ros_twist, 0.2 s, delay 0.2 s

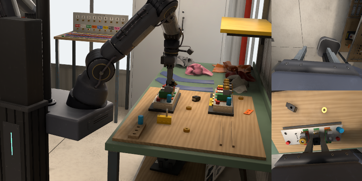R 427 -359 128, 1 -1 -100, -97 -23 -1, 23. L 336 359 168, 0 1 -100, 18 -98 -1, 70. Base. Camera -1213 -973 562, 87 42 -27, 44 -90 4

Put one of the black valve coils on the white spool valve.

right_twist: {linear: {x: -0.002, y: 0.002, z: -0.020}, angular: {x: 0.00, y: 0.00, z: 0.00}}
right_gripper: {position: 0.019}
left_twist: {linear: {x: -0.001, y: -0.002, z: 0.001}, angular: {x: 0.00, y: 0.00, z: 0.00}}
left_gripper: {position: 0.070}
cmd_vel: {linear: {x: 0.000, y: 0.000}, angular: {z: 0.00}}
